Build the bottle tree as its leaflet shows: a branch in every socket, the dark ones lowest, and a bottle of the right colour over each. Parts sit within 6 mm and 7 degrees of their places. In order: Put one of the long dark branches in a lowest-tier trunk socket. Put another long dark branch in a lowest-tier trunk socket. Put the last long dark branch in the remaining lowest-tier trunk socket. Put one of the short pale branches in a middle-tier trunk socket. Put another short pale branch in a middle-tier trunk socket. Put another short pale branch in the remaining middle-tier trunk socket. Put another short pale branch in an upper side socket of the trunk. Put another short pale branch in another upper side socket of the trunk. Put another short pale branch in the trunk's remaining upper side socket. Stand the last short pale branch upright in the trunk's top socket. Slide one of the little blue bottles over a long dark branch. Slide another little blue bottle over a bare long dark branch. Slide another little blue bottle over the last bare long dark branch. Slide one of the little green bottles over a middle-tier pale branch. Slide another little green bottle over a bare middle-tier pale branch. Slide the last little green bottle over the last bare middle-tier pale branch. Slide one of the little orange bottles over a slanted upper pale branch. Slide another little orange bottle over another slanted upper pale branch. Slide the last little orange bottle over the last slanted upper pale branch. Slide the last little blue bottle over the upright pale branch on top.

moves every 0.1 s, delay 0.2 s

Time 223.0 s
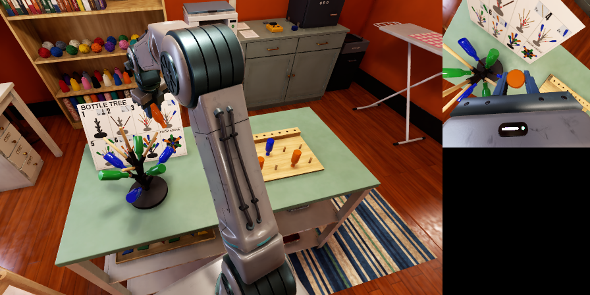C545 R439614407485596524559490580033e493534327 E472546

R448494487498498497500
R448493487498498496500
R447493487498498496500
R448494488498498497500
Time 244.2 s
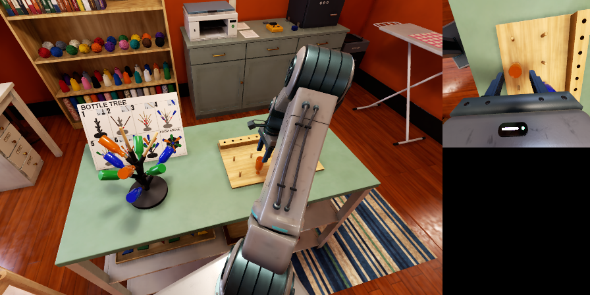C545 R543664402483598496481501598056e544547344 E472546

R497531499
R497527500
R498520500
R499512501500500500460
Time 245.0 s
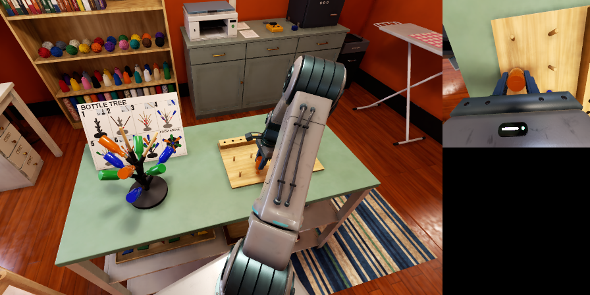C545 R542677401483598496480501598034e546553350 E472546

hold
R499493501
R499482502
R500470502
R498464502499501500500
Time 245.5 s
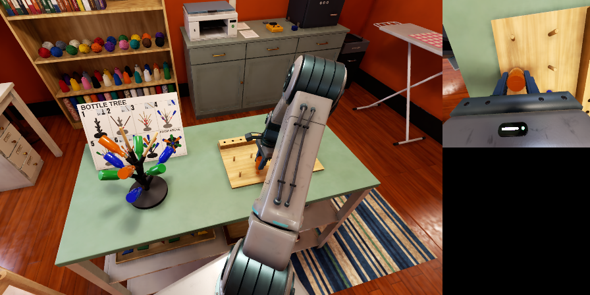C546 R542676400483598496480500598033e546553349 E472546

R489462501498503501500
R479462500496505502500
R470462499494508503500
R464462499492511504500
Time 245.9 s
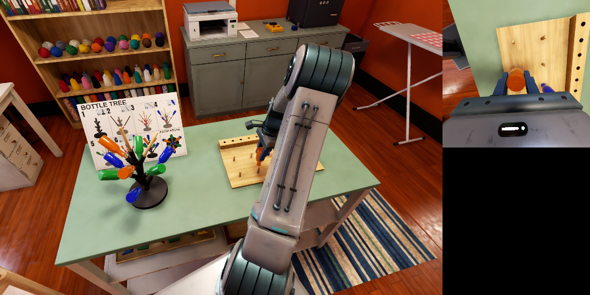C545 R540661401482598496483501598033e543545343 E472546

R459464500491513505500
R456467500491513505500
R454471501491512505500
R452472502492512505500
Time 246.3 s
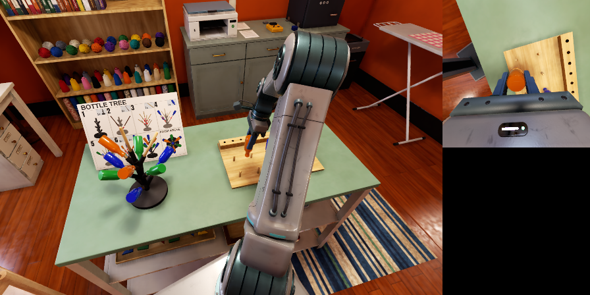C545 R525644400476596489498511599033e536539338 E472546

R451474502492513505500
R451474502492513505500
R451474503492513505500
R451475503491513506500
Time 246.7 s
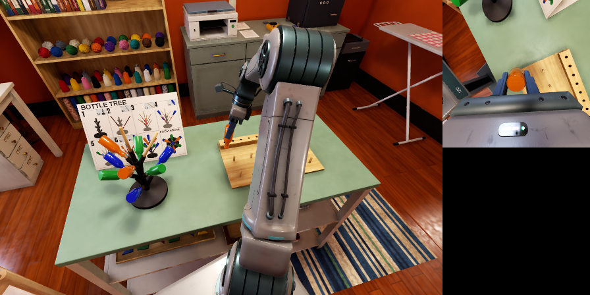C545 R505632399467593483515523596033e529536336 E472546

R451475503491512506500
R450475503492512505500
R449476503492513505500
R450477503492512505500
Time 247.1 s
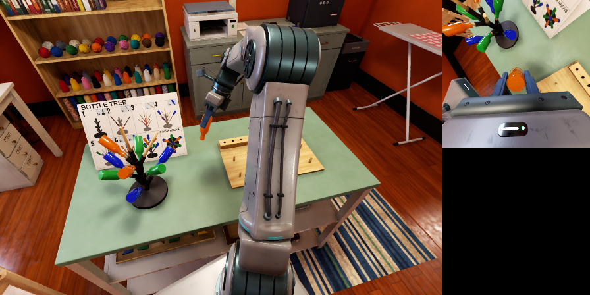C545 R484620400456587479530537588033e523536337 E472546

R456480504493510504500
R463484503495507503500
R472491502497504502500
R481496501499502501500
